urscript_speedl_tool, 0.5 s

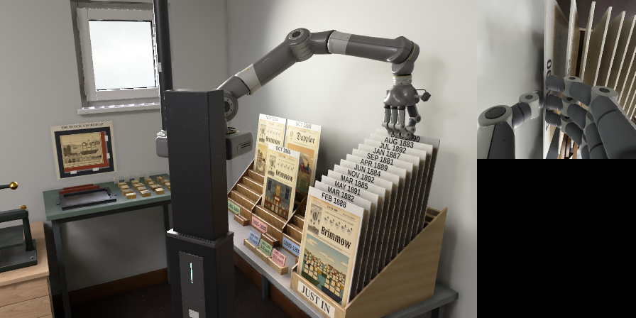R 559 264 1416, 8 100 4, -89 9 -45, 0, tips 0 -27 176, 30 -7 166, 0 -7 167, -30 -7 166. Base. Camera 820, -1 23 97, 100 3 0

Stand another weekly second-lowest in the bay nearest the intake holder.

speedl(in_tool([0.000, -0.023, -0.097, -0.01, 0.00, 0.00]), a=5)
rq_move(255)
set_thumb([0.000, 0.000, 0.000])
set_index([0.000, 0.000, 0.000])
set_middle([0.000, 0.000, 0.000])
set_ring([0.000, 0.000, 0.000])
set_base([0.000, 0.000, 0.000])
